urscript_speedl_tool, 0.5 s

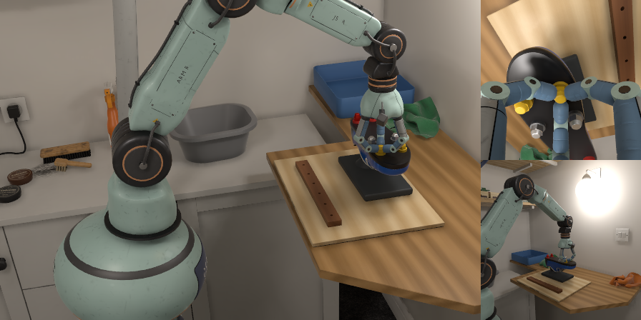R 268 642 1233, 1 100 0, -75 1 66, 11, tips 0 -14 132, 12 7 132, -12 7 132. Base. Camera 1690, -3 46 89, 100 7 0

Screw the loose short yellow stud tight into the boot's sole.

speedl(in_tool([0.000, 0.000, 0.003, 0.00, 0.01, 1.96]), a=5)
rq_move(255)
set_thumb([0.000, 0.002, -0.002])
set_index([-0.004, 0.000, -0.002])
set_middle([0.004, -0.002, -0.004])
set_base([0.000, 0.000, 0.000])
